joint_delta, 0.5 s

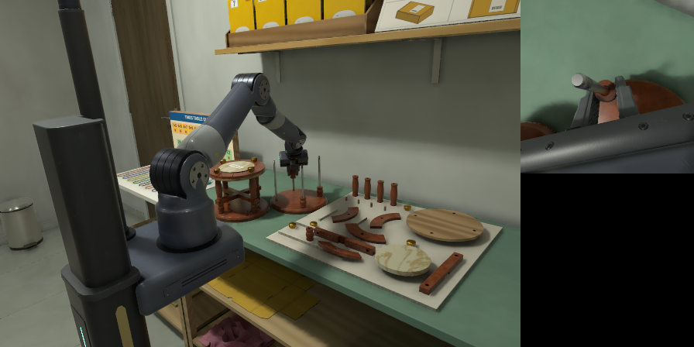R joints -14 69 53 38 32 -61, 733 242 103, 40 43 -81, 73 -68 0, 23. Torso joints 574. Base. Camera -372 -746 583, 65 70 -31, 72 -69 -7

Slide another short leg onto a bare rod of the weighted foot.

R500564482551464441478 B500500500
